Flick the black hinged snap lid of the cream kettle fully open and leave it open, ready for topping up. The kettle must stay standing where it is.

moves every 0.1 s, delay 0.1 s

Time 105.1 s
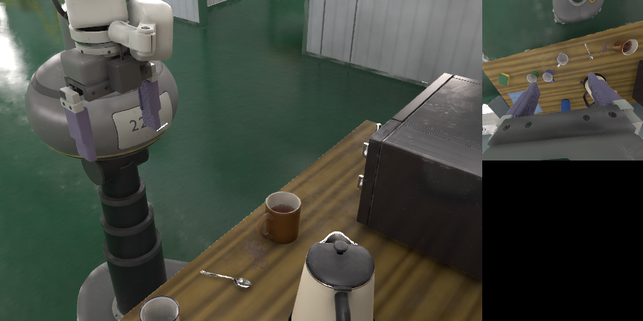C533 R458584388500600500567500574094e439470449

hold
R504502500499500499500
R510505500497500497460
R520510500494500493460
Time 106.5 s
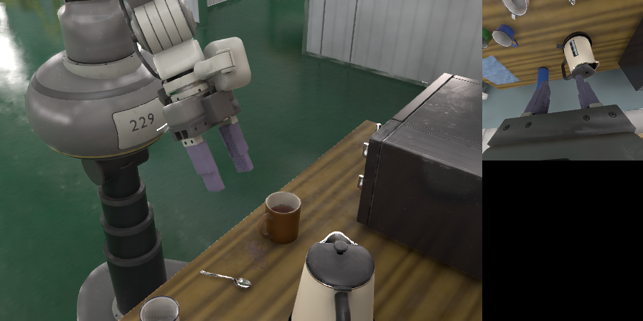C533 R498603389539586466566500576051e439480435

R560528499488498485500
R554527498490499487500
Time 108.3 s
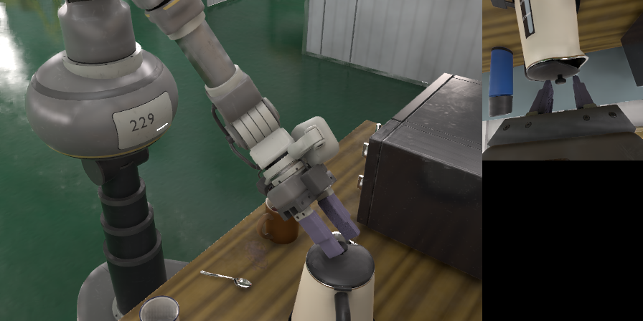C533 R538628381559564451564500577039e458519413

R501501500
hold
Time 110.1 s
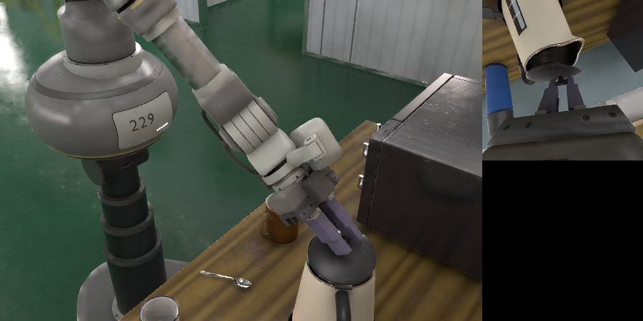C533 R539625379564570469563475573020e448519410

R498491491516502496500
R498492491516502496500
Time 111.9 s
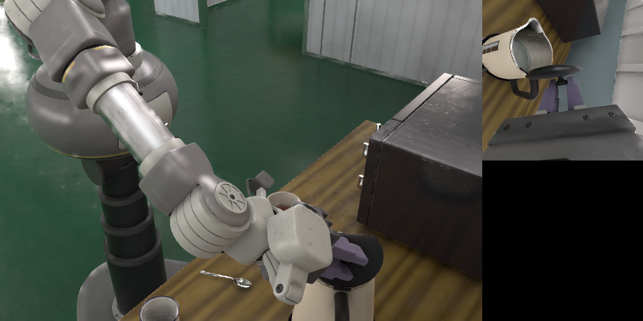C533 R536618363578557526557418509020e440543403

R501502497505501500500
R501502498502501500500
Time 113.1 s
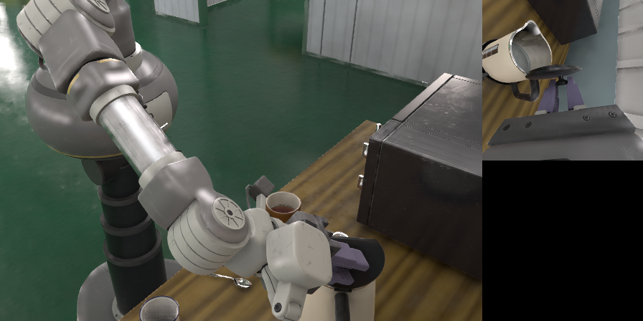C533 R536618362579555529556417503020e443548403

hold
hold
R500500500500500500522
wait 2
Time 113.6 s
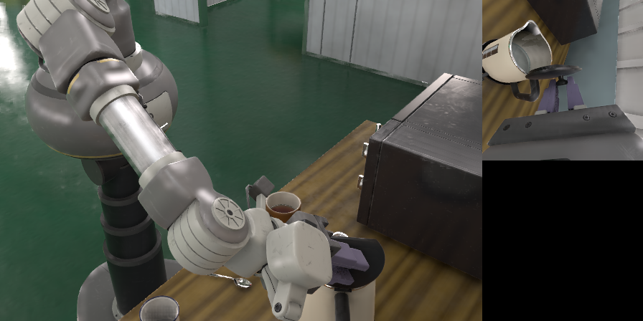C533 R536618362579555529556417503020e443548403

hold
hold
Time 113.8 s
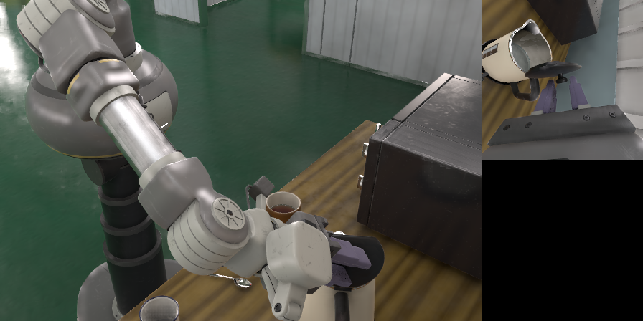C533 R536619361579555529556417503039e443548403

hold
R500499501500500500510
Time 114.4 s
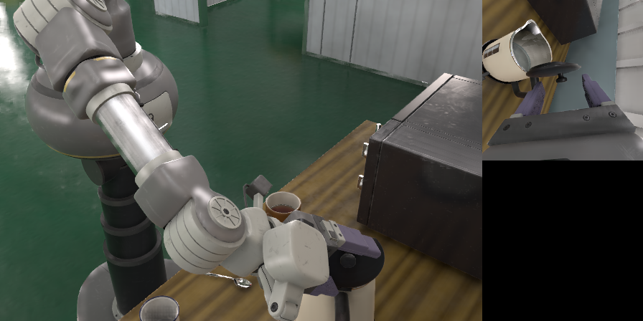C533 R535617361579555529556417503084e442547403

R467472488
R465468488
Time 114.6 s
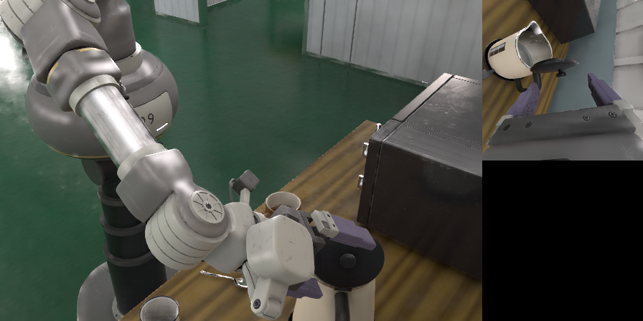C533 R530613359579555529556417503094e439544402

R466467488500500500500
R467466489
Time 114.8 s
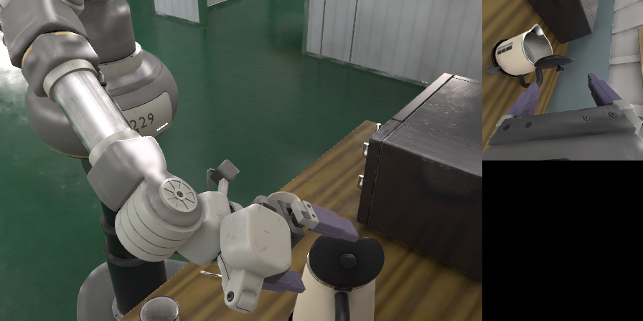C533 R523608357579555529556417503094e434540402

R472469490
R479475493
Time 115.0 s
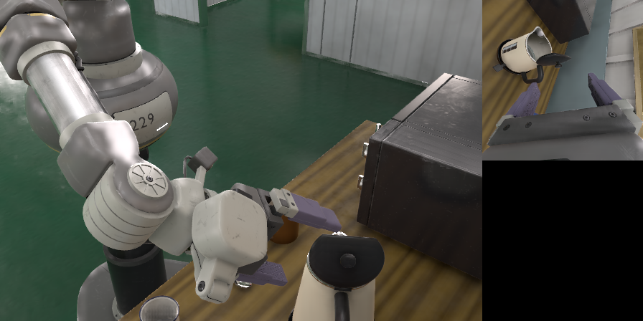C533 R517602354579555528556417503094e430535402

R488484495
R495493498
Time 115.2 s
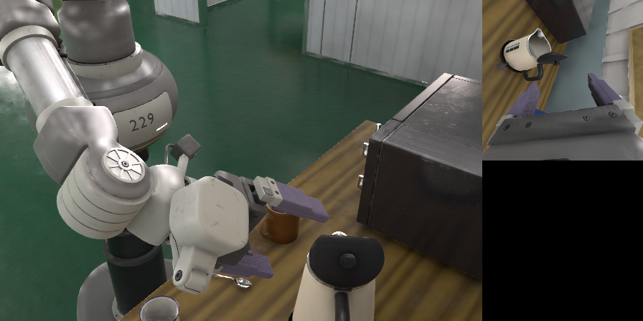C533 R514597353579555528556417503094e427532403

hold
hold
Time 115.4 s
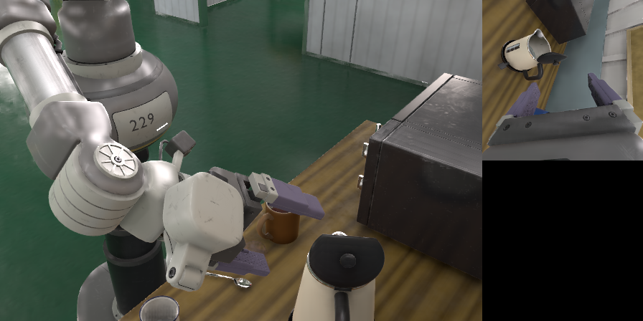C533 R513596353579555529556417503094e427531403

hold
hold
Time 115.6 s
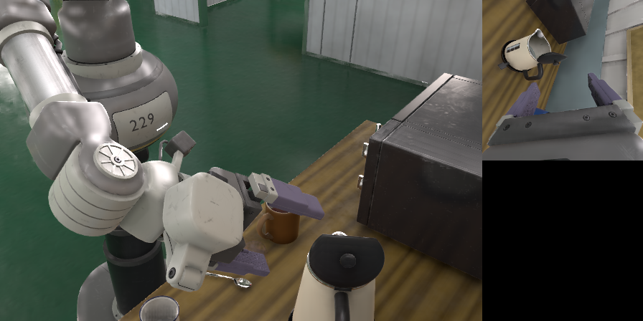C533 R513596353579555529556417503094e427531403

hold
hold
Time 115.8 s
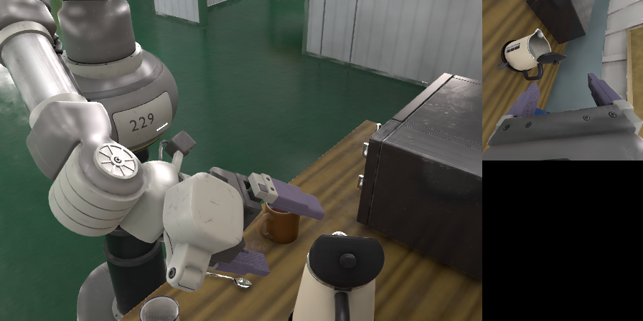C533 R513596353579555529556417503094e427531403

hold
hold
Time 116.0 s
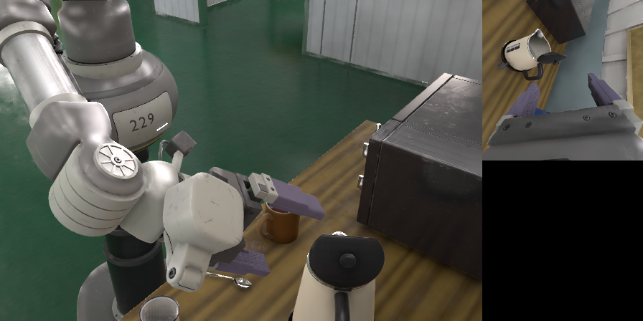C533 R513596353579555529556417503094e427531403

hold
hold
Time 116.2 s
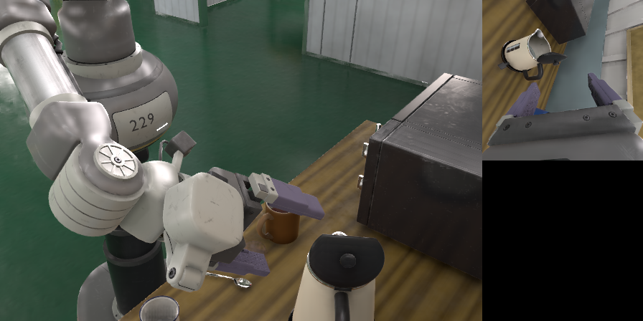C533 R513596353579555529556417503094e427531403

done
